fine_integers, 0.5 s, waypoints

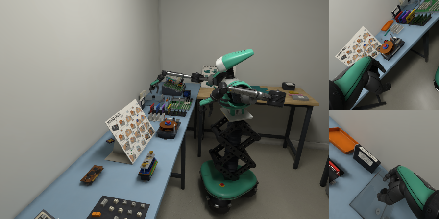R 680 -422 135, 1 7 -100, 100 -4 0, 25, tips 15 19 124, 15 75 125, 6 43 74, -10 40 66, -22 39 60. L 330 403 224, -1 0 -100, -87 50 1, 21, tips 15 -22 125, 15 -72 126, 7 -43 74, -10 -40 66, -21 -39 60. Base. Camera 619 1650 762, -2 -93 -37, -100 3 -2
67987,-42174,13518,-22336,-21405,-828,2481,1493,1902,12437,1547,7452,12508,588,4313,7371,-984,3992,6594,-2170,3914,5978,33007,40272,22351,15651,-27129,-10,2079,1456,-2193,12479,1509,-7208,12588,657,-4335,7384,-1007,-4045,6627,-2095,-3925,5957,0,0,0

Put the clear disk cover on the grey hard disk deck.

69027,-46113,12026,-22401,-21979,-17,2488,1498,1881,12437,1525,7358,12501,583,4315,7383,-984,3994,6599,-2154,3915,5989,32998,40280,22377,15650,-27126,-6,2142,1467,-2164,12482,1503,-7191,12585,653,-4329,7387,-1012,-4047,6644,-2106,-3890,5925,1,1,2
